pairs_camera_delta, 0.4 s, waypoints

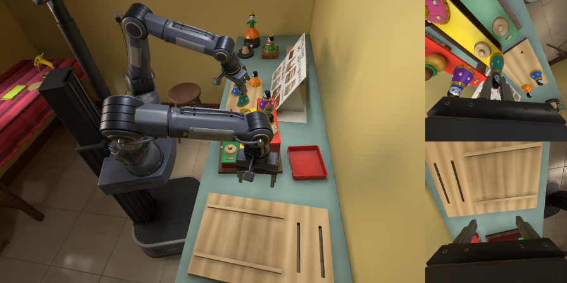R 135 121 761, 12 68 73, -96 -11 26, 86. L 126 -221 1042, 39 47 80, -59 -54 60, 17. Base. Camera 1670, -12 -68 -72

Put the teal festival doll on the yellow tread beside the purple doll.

R: position x=+0 y=+0 z=+0 | L: position x=+17 y=+37 z=-25 rotation rx=-0.3 ry=-0.8 rz=-0.6 grip=-2 | base forward=+0 left=+0 turn_left=+0.0
